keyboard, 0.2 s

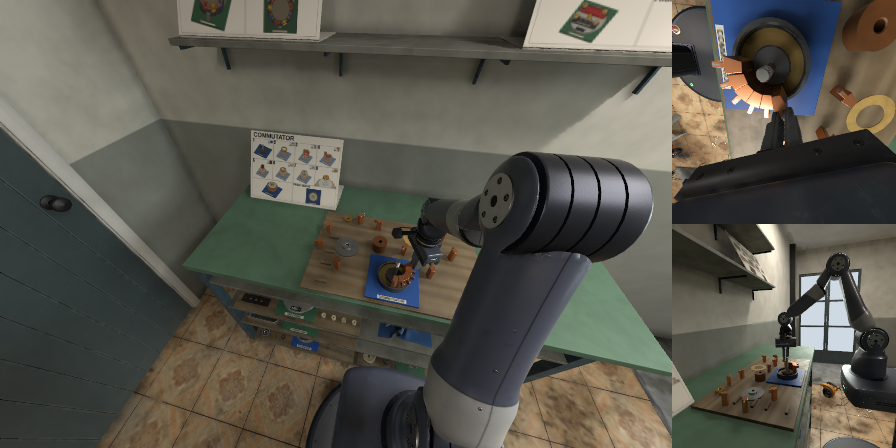R 253 601 404, 0 100 0, -16 0 99, 5. Base. Camera 690, 0 72 70, 100 0 0

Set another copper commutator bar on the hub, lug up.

> f8 z10
